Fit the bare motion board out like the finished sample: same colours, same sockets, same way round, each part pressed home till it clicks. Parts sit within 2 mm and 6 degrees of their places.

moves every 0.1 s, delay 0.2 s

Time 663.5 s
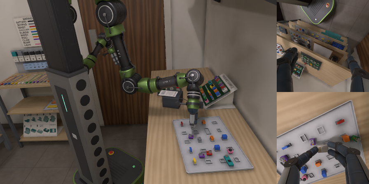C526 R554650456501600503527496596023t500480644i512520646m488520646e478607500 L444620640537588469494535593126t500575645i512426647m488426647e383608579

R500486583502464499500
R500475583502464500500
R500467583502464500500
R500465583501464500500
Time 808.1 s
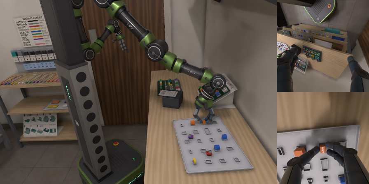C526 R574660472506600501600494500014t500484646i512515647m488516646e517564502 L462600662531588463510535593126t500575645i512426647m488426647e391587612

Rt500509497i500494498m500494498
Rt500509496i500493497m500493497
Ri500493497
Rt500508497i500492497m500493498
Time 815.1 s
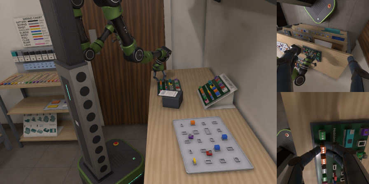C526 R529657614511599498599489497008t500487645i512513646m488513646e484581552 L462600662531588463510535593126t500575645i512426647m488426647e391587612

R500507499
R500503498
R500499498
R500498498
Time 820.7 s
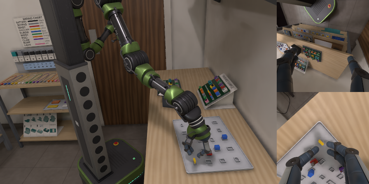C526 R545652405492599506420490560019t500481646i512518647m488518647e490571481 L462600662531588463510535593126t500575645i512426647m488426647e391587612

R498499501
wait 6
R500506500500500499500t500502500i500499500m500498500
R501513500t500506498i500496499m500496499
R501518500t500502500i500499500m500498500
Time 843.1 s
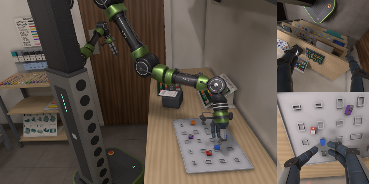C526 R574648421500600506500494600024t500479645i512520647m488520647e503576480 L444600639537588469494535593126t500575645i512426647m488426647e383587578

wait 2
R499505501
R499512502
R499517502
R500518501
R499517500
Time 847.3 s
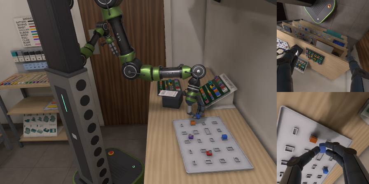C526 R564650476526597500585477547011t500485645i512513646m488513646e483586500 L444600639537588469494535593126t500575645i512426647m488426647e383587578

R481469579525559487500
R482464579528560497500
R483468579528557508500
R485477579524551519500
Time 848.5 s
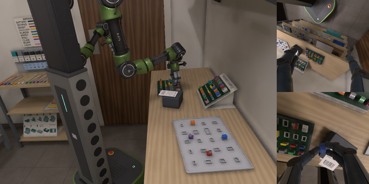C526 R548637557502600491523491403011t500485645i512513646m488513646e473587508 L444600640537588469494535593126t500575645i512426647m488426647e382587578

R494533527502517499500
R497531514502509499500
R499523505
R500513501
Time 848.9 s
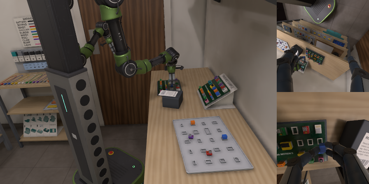C526 R545648572499600492494492401011t500485645i512513646m488513646e473587510 L444600640537588469494535593126t500575645i512426647m488426647e382587578

hold
hold
hold
hold
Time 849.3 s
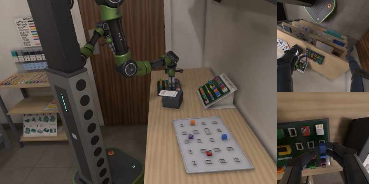C526 R545652573499600493492493401011t500485645i512513646m488513646e473587510 L444600640537588469494535593126t500575645i512426647m488426647e382587578

hold
hold
R500500499
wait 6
R500502500500502499500
R500504500501503499500
R500506499
R499507499
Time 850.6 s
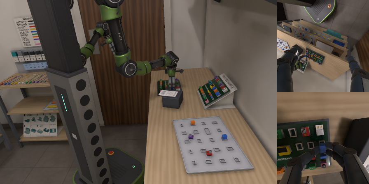C526 R545653573499600493492493401011t500485645i512513646m488513646e473587510 L444600640537588469494535593126t500575645i512426647m488426647e382587578

R499508499
R499509499
R499510499
R500511499
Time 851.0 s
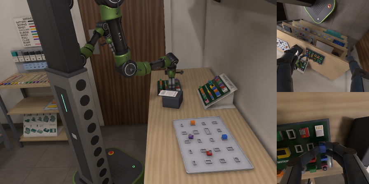C526 R545655573500600494489494401011t500485644i512513646m488513646e473587510 L444600640537588469494535593126t500575645i512426647m488426647e382587578

hold
hold
R499503499
R499500499
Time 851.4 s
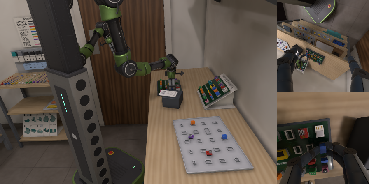C526 R545657573500600494489494401011t500486644i512514646m488514646e474587510 L444600640537588469494535593126t500575645i512426647m488426647e383587578

R499499499
Ri500492497
hold
hold
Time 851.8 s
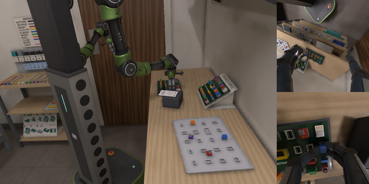C526 R545656573500600494489494401011t500486644i512514646m488514646e473587510 L444600640537588469494535593126t500575645i512426647m488426647e383587578

Rt500506498i500494498m500493498
R500499499t500502499i500498499m500498499
R500498499t500499500i500501500m500501500
R500495499t500498500i500502500m500502500
R500485499t500497500i500504500m500504500
R500474498500501500500t500496500i500505500m500504500
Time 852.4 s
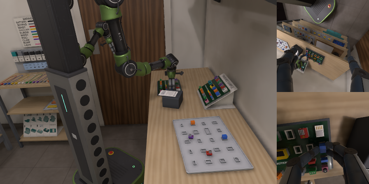C526 R545656573500600494489494401014t500484644i512515646m488515646e473587510 L444600640537588469494535593126t500575645i512426647m488426647e382587578

R501468494500503500500t500494500i500507500m500507500
R503466487500505500500t500495501
R508465473500511500500t500496501
R513464458500516500500
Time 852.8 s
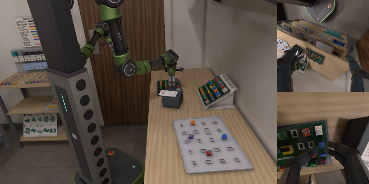C526 R546648572500600494487494401024t500479644i512520646m488520646e472587509 L444600640537588469494535593126t500575645i512426647m488426647e382587578

R517470442500523500500
R519478432500527500500t500499500
R519488425500529500500
R517495423499530500500
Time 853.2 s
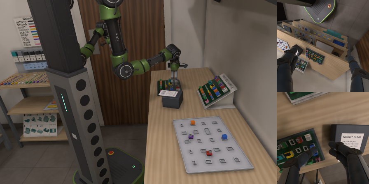C526 R550636557499600495467495406029t500477645i512523646m488523646e468587506 L444600640537588469494536593126t500575645i512426647m488426647e382587578

R514501422499531500500
R512506422499531500500
R509515421499531500500
R507523421499531500500
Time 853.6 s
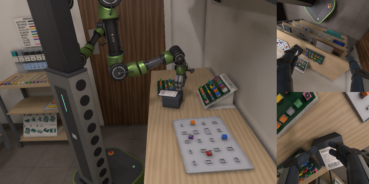C526 R556635530496600496436495423030t500476645i512523646m488523646e463587504 L444600640537588469494535593126t500575645i512426647m488426647e382587578

R504532420499531499500
R501535420499531499500
R498530420499530499500
R496520420499530500500
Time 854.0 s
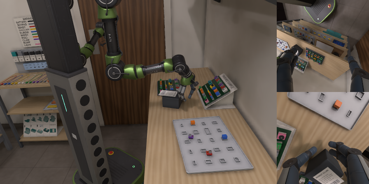C526 R558643503495600498412495452030t500476645i512523646m488523646e459587505 L444600640537588469494535593126t500575645i512426647m488426647e383587578

R494511419499531500500
R491505419499531500500
R489501421499530499500
R487500425498528500500
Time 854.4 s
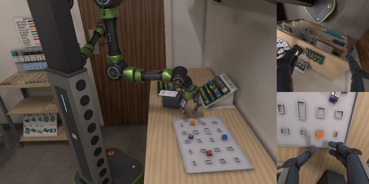C526 R556650476495600501401495487030t500476645i512523646m488523646e461587506 L444600640537588469494535593126t500575645i512426647m488426647e383587578

R487500437498524500500
R489501449498519500500
R492506467499513500500
R495509481499507500500
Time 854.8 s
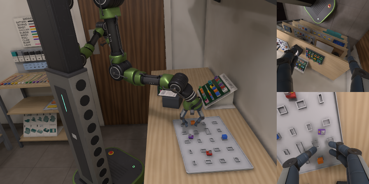C526 R552650451496600502402495520030t500476645i512523646m488523646e466587504 L444600639537588469494535593126t500575645i512426647m488426647e383587578

R497508492
hold
hold
hold
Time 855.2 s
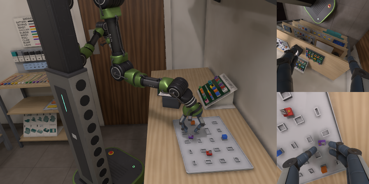C526 R550652444496600501404495528030t500476645i512523646m488523646e468587502 L444600639537588469494535593126t500575645i512426647m488426647e383587578

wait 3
R499508500500501500500
R499516500500502500500
R499521499
R499520499
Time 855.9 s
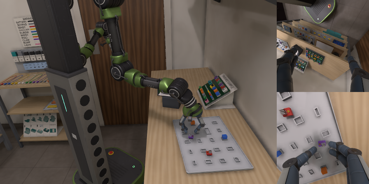C526 R550654444496600501404495529030t500476645i512523646m488523646e468587502 L444600640537588469494535593126t500575645i512426647m488426647e383587578

R499515499500501499500
R499509500
R499504500
R499501500500500500500
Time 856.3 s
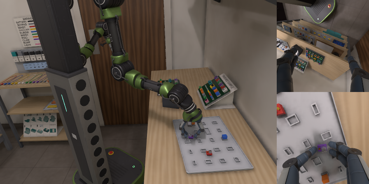C526 R550661444496600501405496530030t500476645i512523646m488523646e469587501 L444600639537588469494535593126t500575645i512426647m488426647e383587578

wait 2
Rt500504500i500497500m500496500
Rt500505500i500496500
Rm500496500
Rt500504500i500496500m500496500
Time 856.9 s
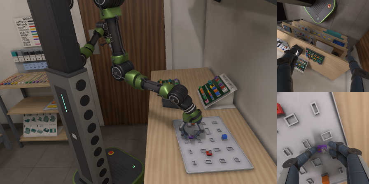C526 R550661444496600501405496530029t500476645i512522646m488523646e469587501 L444600640537588469494535593126t500575645i512426647m488426647e383587578

Rt500502500i500499500m500499500
Rt500506498i500496499m500496499
Rt500509496i500493497m500493497
Rt500510496m500492497
Rt500510496i500492497m500491497
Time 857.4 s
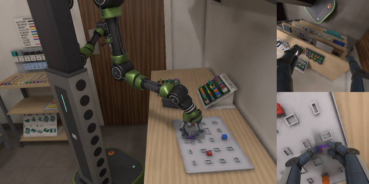C526 R550661444496600501405496530021t500481646i512519646m488519647e469587501 L444600640537588469494535593126t500575645i512426647m488426647e383587578

Rt500509497i500492498m500492498
hold
hold
R499497500
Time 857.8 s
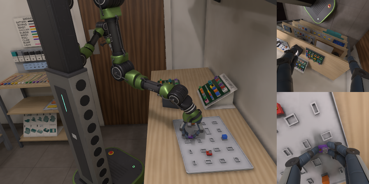C526 R550661444496600501405496530019t500482644i512518646m488518646e469587501 L444600640537588469494535593126t500575645i512426647m488426647e383587578

R499482500
R499468501500499500500
R500466506500496500500
R500475515500490500500
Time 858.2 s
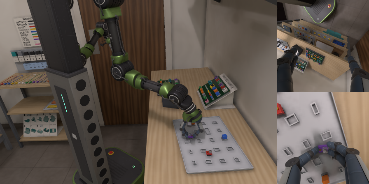C526 R550660444496600501405496530019t500482644i512518646m488518646e469587501 L444600639537588469494535593126t500575645i512426647m488426647e383587578

R500487531501480500500
R501494547501469500500
R502498563500458500500
R502499574500451500500
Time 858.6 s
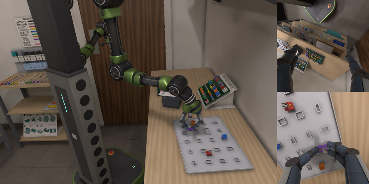C526 R551650449496600501402496520019t500482644i512518646m488518646e466587503 L444600639537588469494535593126t500575645i512426647m488426647e383587578

R502495581500447500500
R502489584501445500500
R503477585501444500500
R503468585501444501500
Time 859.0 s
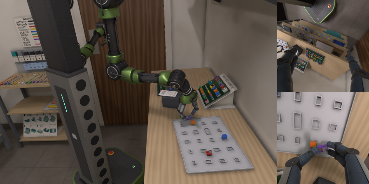C526 R552650473496600497406495466019t500482644i512518646m488518646e461587507 L444600640537588469494535593126t500575645i512426647m488426647e383587578

R503466584501444501500
R502470584502444501500
R502479584502444501500
R503486585502444501500
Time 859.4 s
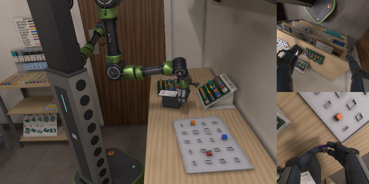C526 R554640503498600494448494415019t500482644i512518646m488518646e461587505 L444600640537588469494535593126t500575645i512426647m488426647e383587578

R503493585501444501500
R503498585501444500500
R503506585501444500500
R502514585501445501500
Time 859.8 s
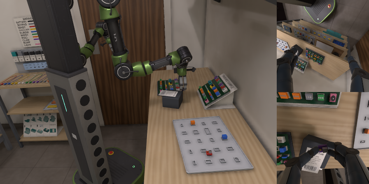C526 R555635532501600494512494401019t500482644i512518646m488518646e472587505 L444600640537588469494535593126t500575645i512426647m488426647e383587578

R503525585501445501500
R503532583501445501500
R502531578501449500500
R501524569501454500500
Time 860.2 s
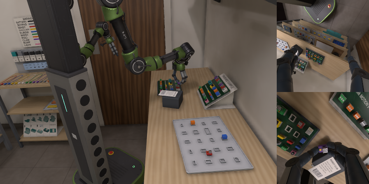C526 R557639561504600495571494430019t500482644i512518646m488518646e489584515 L444600640537588469494535593126t500575645i512426647m488426647e382587578

R500516553501465500500
R500512537501475500500
R499513520501486500500
R499514508
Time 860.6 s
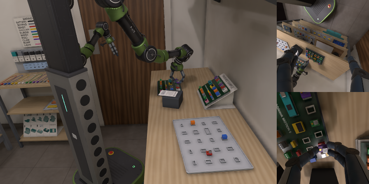C526 R559649586505600498598494479018t500482644i512518646m488518646e505574533 L444600640537588469494535593126t500575645i512426647m488426647e382587578

R499511501
Rt500505499i500494498m500494498
hold
hold
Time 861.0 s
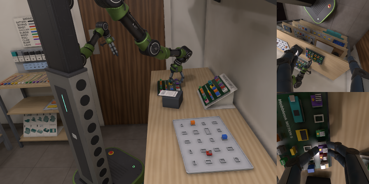C526 R558654592505600499600495492018t500482644i512518646m488518646e509569539 L444600640537588469494535593126t500575645i512426647m488426647e382587578

Rm500495498
hold
hold
R498502499499502500500
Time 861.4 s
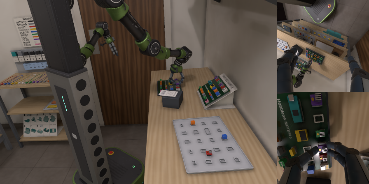C526 R559654592505600500599495491019t500481645i512518646m488517646e509569539 L444600640537588469494535593126t500575645i512426647m488426647e382587578

R498504500498504501500
R498506500
R499506500
R499507499
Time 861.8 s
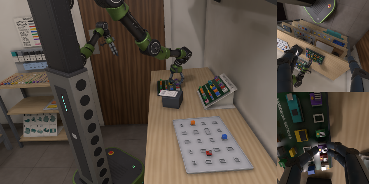C526 R558655592505600499599495490019t500481645i512518646m488517646e510568540 L444600640537588469494535593126t500575645i512426647m488426647e382587578

R499508499
R499508499
R499508499
Rt500508498m500495499
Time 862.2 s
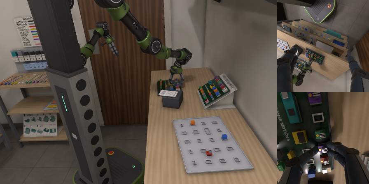C526 R558658592504600498599495488019t500481645i512518646m488517646e511567541 L444600640537588469494535593126t500575645i512426647m488426647e382587578

Rt500508497i500494498m500494498
R499502499t500509497i500493498m500493498
R499499499
hold
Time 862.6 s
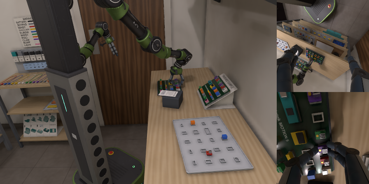C526 R558659592504600498599495488018t500482645i512518646m488517645e513565542 L443600639537588469494535593126t500575645i512426647m488426647e382587578

Rt500509497
hold
hold
R499499500t500505499i500496499m500497499
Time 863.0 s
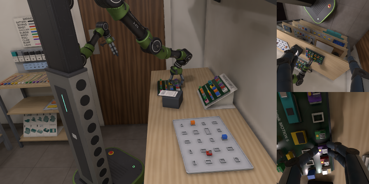C526 R558659592504600498599496488018t500482645i512518646m488517645e512566541 L444600640537588469494535593126t500575645i512426647m488426647e382587578

R499498500t500499500i500499500m500499500
R499497500t500498500i500501500m500501500
R499495500t500497500i500503500m500503500
R499486500t500497500i500504500m500503500
R499477498500501500500i500503500
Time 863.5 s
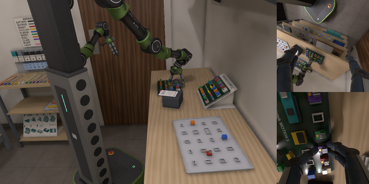C526 R558658592504600498599495488021t500480645i512519646m488518646e511567541 L444600640537588469494535593126t500575645i512426647m488426647e382587578

R499475493500503500500t500498500m500502500
R499479485500507500500t500498500i500501500m500502500
R500485470501515499500i500501500m500503500
R501487455502524498500i500502501m500502501
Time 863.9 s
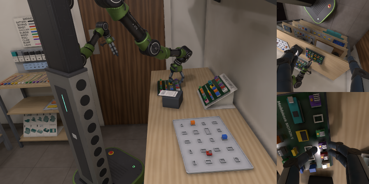C526 R558652592504600498599495487027t500477645i512522646m488521646e508570539 L444600640537588469494535593126t500575645i512426647m488426647e382587578

R502480438502533497500t500499501
R502471427503539497500
R502466420502543498500t500499500
R502467417502543500500
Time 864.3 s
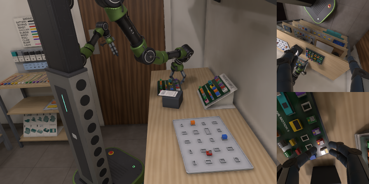C526 R559647578506600498593494463031t500476645i512524647m488524647e499578526 L444600640537588469494536593126t500575645i512426647m488426647e382587578

R503477417500542502500
R504488417499541503500
R504500417499541503500
R504508417499541503500
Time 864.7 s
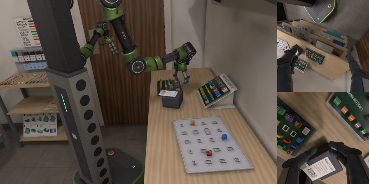C526 R559636550506600498563495422032t500475645i512524647m488524647e485585511 L444600639537588469494535593126t500575645i512426647m488426647e382587578

R503519417499542502500
R503528416499542501500
R502534416499543500500
R503533416499543499500
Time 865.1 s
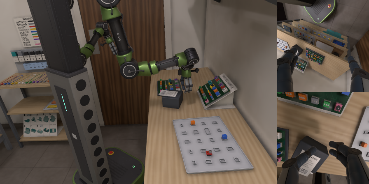C526 R560638522500600496519496402032t500475645i512524647m488524647e477587505 L444600640537588469494536593126t500575645i512426647m488426647e382587578

R503524416499543499500
R503514416498543499500
R503506416498543500500
R503502416498543500500
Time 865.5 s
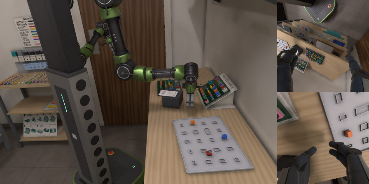C526 R561648493498600497468497405032t500475645i512524647m488524647e474587502 L444600639537588469494535593126t500575645i512426647m488426647e382587578

R503500415499543500500
R503500415499543499500
R503500415499543499500
R503500416498542500500
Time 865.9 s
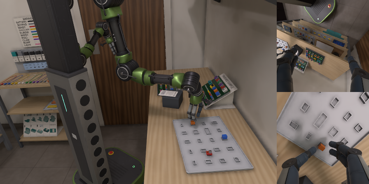C526 R562650464496600498426496433032t500475645i512524647m488524647e477586497 L444600640537588469494535593126t500575645i512426647m488426647e383587578

R503499418498541500500
R503499422498539500500
R502500434499534500500
R501501447499527500500
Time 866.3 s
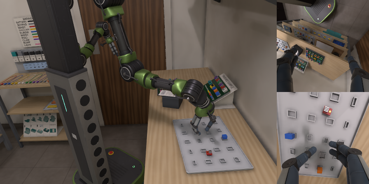C526 R563650436495600500403495478032t500475645i512524647m488524647e484584488 L444600639537588469494535593126t500575645i512426647m488426647e383587578

R500504466499518500500
R500507480498510500500
R499506492
hold
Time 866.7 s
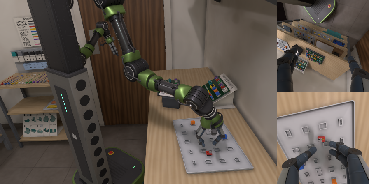C526 R563651416495600502401495513032t500475645i512524647m488524647e489581479 L444600639537588469494535593126t500575645i512426647m488426647e383587578

hold
hold
hold
hold
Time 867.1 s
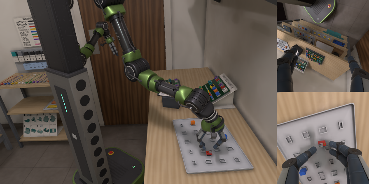C526 R563652414495600501401495516032t500475645i512524647m488524647e490580478 L444600639537588469494535593126t500575645i512426647m488426647e383587578

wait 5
R498507501
R499515501501501499500
R499520501
R499519500
R499514500
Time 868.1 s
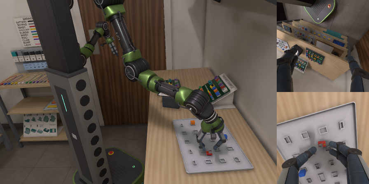C526 R563655414495600501401495516032t500475645i512524647m488524647e490580478 L444600639537588469494535593126t500575645i512426647m488426647e383587578

R499509500
hold
hold
hold
